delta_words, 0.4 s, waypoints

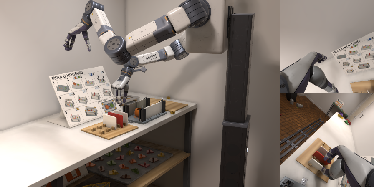R -99 532 1914, 1 100 0, -58 0 -81, 23, tips 15 28 124, 24 66 125, 6 66 125, -10 40 66, -22 39 59. L -307 239 1855, 0 100 0, 91 0 -40, 96, tips 15 12 123, 21 -106 124, 4 -106 125, -13 -107 122, -28 -104 102. Base. Camera 666, 0 25 97, 100 0 0

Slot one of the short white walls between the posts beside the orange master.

R left 4 down 24 near 10 cw 4 tipleft 1 open 1t500500500i500500499m500500500r500500500l500500499 L right 0 B500500500
